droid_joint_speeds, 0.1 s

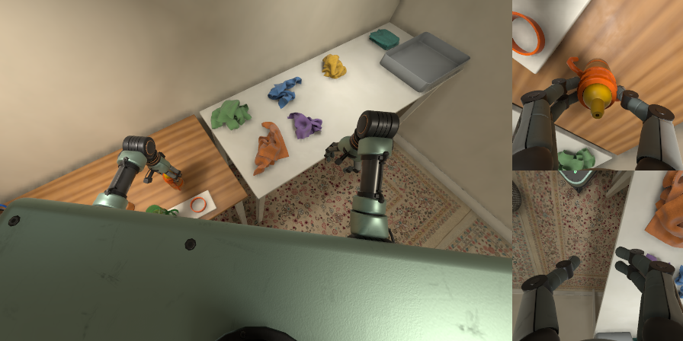R joints 10 3 106 4 -111 -49, 465 -248 248, 7 2 -100, 63 77 6, 51, tips 0 -35 145, 12 34 146, -12 34 146. L joints -2 28 85 29 -82 -104, 399 414 104, 2 0 -100, 19 98 0, 46, tips 0 32 144, 12 -31 145, -12 -31 145. Torso joints 931. Base. Camera 107 3 875, 42 5 -90, 12 -99 0

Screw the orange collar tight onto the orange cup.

[0.00, 0.00, 0.00, 0.00, 0.00, 0.00, 0.59, 0.000, 0.000, 0.000, 0.000, 0.000, 0.000, 0.000, 0.000, 0.000, 0.01, -0.02, -0.01, -0.04, -0.02, -0.81, 0.75, 0.000, 0.000, 0.000, 0.000, 0.000, 0.000, 0.000, 0.000, 0.000, 0.000, 0.000, 0.000, 0.00]
